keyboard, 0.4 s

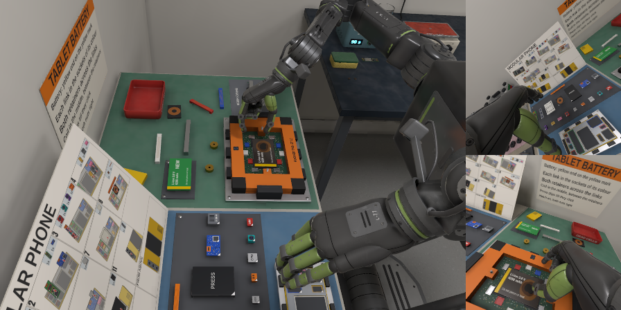R 101 645 711, 0 92 -39, -100 1 1, 26, tips 15 18 124, 15 76 125, 6 43 74, -10 40 66, -21 39 59. L 159 463 246, 0 100 0, 100 0 3, 96, tips 15 12 123, 21 -106 124, 4 -106 125, -13 -107 122, -28 -104 102. Base. Camera 710, 5 73 69, 100 -7 0

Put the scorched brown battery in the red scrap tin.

R> d25 f15 s28 k4 q2
